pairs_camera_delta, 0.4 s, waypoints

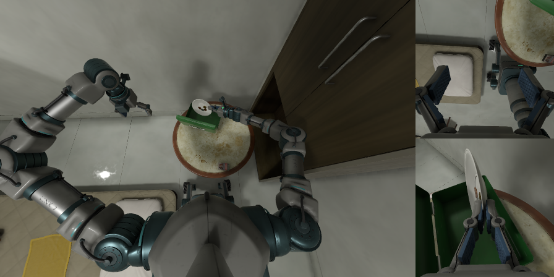R 19 -211 940, -74 -34 58, 60 -71 35, 3. L -302 -104 601, 0 36 93, 100 -5 2, 96. Camera 1460, 0 -36 -93

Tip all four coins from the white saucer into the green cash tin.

R: position x=-12 y=+11 z=-15 rotation rx=+11.2 ry=+7.4 rz=-11.7 grip=-2 | L: position x=+0 y=+0 z=-1 rotation rx=+0.0 ry=-0.1 rz=+0.0
